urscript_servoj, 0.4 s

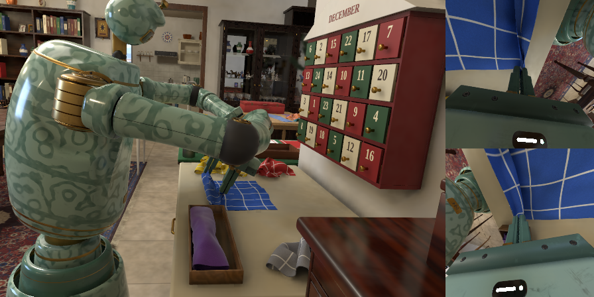R joints 96 16 -87 91 143 -120 26, 462 -32 805, -40 -1 -91, 91 1 -40, 2. L joints 106 45 -102 112 140 -107 8, 429 192 793, -40 -1 -91, -91 1 40, 4. Torso joints 180. Base. Camera 342 -908 1118, 12 97 -21, 99 -11 6
servoj([1.6826, 0.2821, -1.5125, 1.5921, 2.4979, -2.0888, 0.4567]) # right
rq_move(251) # right
servoj([1.8465, 0.7887, -1.7727, 1.9579, 2.4461, -1.8639, 0.1446]) # left
rq_move(246) # left
set_torso([0.180])
set_base([0.000, 0.000, 0.0000])

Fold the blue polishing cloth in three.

servoj([1.6411, 0.1901, -1.5526, 1.2821, 2.6827, -2.2041, 0.3225]) # right
rq_move(255) # right
servoj([1.8150, 0.6843, -1.8259, 1.7196, 2.6584, -1.9813, 0.0601]) # left
rq_move(247) # left
set_base([0.000, 0.000, 0.0001])
